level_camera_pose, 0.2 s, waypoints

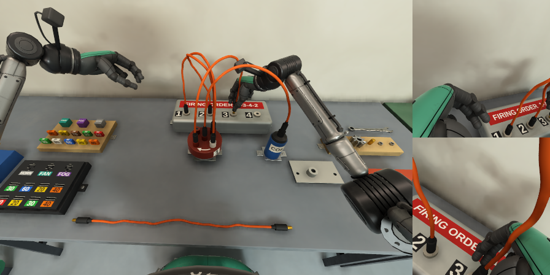R 101 376 492, -29 96 -2, -14 -2 99, 21, tips 15 29 125, 24 65 126, 7 65 125, -10 41 64, -21 38 58. L -207 261 449, 71 70 -6, -11 3 -99, 23, tips 15 -28 124, 24 -66 125, 6 -66 125, -10 -40 66, -21 -39 59. Base. Camera 498, 0 75 66, 100 0 0
R525594373471596498486498599021t500500500i500500500m500500500r500500500l500500500 L448565362571570494489503401023t500500500i500500500m500500500r500500500l500500500 B500500500

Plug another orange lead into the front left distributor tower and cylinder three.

R525593373471596498486498599021i500499499r500499502l500501501
